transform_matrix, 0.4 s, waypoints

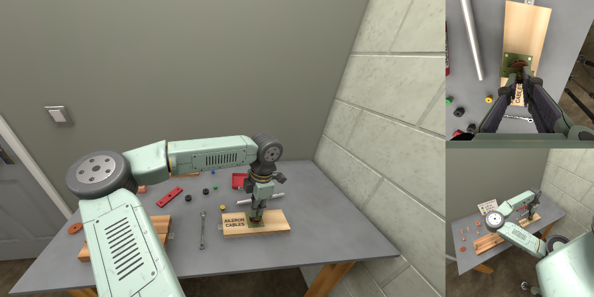R 612 -112 87, 0 0 -100, -97 -22 0, 10. Base. Camera 246 0 548, 86 0 -51, 0 -100 0
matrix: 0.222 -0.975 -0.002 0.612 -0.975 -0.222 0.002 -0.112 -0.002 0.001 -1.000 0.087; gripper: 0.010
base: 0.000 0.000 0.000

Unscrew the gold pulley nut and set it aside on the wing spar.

matrix: 0.870 -0.494 -0.003 0.609 -0.494 -0.870 0.001 -0.114 -0.003 0.000 -1.000 0.087; gripper: 0.000
